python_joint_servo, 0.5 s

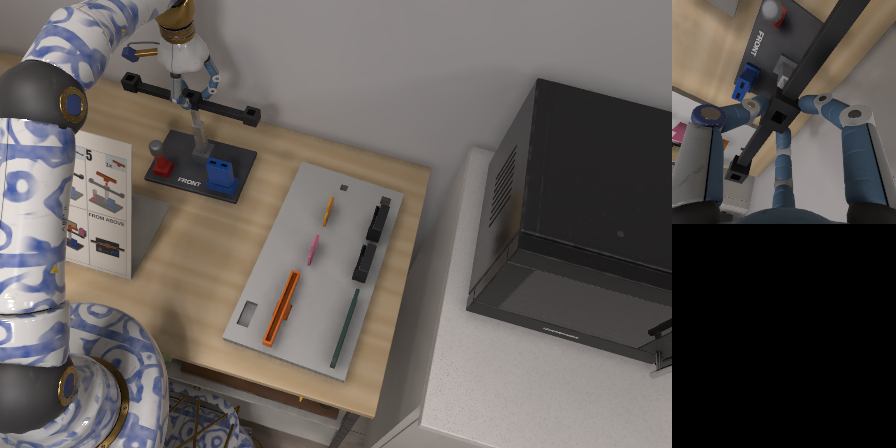R joints -15 52 -19 56 16 75 -2, 659 61 222, -1 0 -100, 100 0 -1, 34, tips 0 -25 146, 22 13 146, -22 12 146. Torso joints 584. Base. Camera 10 -351 1018, 49 6 -87, 27 -96 8
arm.servo_j([-0.254, 0.904, -0.336, 0.971, 0.274, 1.312, -0.034])
arm.gripper.move(0.034)
arm.move_thumb(0.000, -0.025, 0.146)
arm.move_index(0.022, 0.013, 0.146)
arm.move_middle(-0.022, 0.012, 0.146)
torso.move(0.584)
base.move(0.000, 0.000, 0.000)

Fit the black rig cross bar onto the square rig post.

arm.servo_j([-0.254, 0.927, -0.329, 0.963, 0.274, 1.290, -0.042])
arm.gripper.move(0.020)
arm.move_thumb(0.000, -0.018, 0.143)
arm.move_index(0.012, 0.007, 0.142)
arm.move_middle(-0.013, 0.006, 0.142)
